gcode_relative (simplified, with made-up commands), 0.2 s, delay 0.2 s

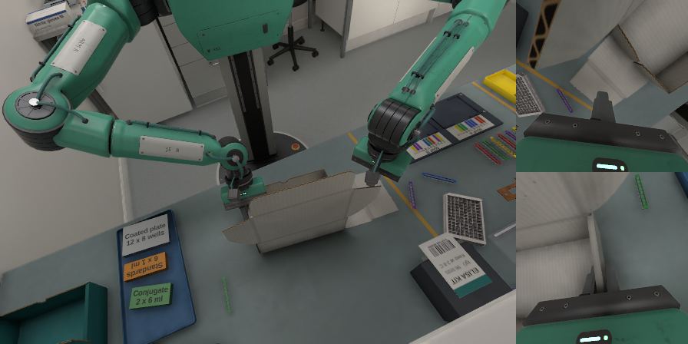R 585 -102 24, 51 2 -86, 2 -100 -1, 14. L 588 216 84, 1 1 -100, -80 -60 -1, 0. Base. Camera 898 -64 689, -58 1 -81, 22 96 -14

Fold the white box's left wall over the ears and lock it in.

T2 G91 G1 X0.1 Y20.5 Z-8.3 A0.0 B0.0 C7.9 S0.0
